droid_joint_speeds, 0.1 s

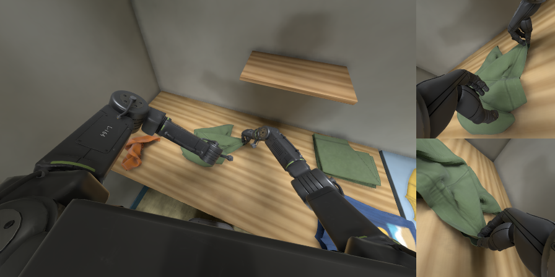R joints 41 16 -46 47 61 -42 -36, 612 -120 53, -1 0 -100, 72 69 0, 0, tips 12 32 106, 19 42 106, 4 46 105, -11 38 102, -24 40 92. L joints 78 19 -124 103 28 -70 119, 465 45 119, 0 0 -100, -99 -12 0, 40, tips 12 -13 104, 17 -66 105, 3 -65 105, -11 -66 102, -23 -68 92. Torso joints 884. Base. Head 10 55. Camera 126 12 743, 56 10 -82, 18 -98 0

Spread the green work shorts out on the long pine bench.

[0.00, 0.00, 0.00, 0.00, 0.00, 0.00, 0.00, 1.00, 0.000, 0.000, 0.000, 0.000, 0.000, 0.000, 0.000, 0.000, 0.000, 0.000, 0.000, 0.000, 0.000, 0.000, 0.000, -0.27, -0.23, 0.00, -0.39, -0.10, 0.07, 0.02, 0.50, 0.000, 0.000, 0.000, 0.000, 0.000, 0.000, 0.000, 0.000, 0.000, 0.000, 0.000, 0.000, 0.000, 0.000, 0.000, 0.000, 0.000, 0.000, 0.00, 0.00, 0.00]
